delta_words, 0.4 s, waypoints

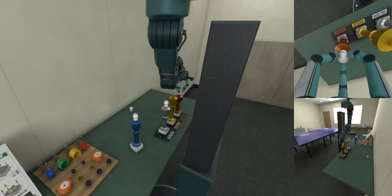R 259 453 984, -1 100 0, -99 -1 -10, 25, tips 0 -20 153, 19 11 152, -18 10 152. Base. Camera 697, 0 47 88, 100 -1 0

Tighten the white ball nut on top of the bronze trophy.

R left 1 up 5 cw 41 tipright 1 close 15t500505498i495497500m507496499
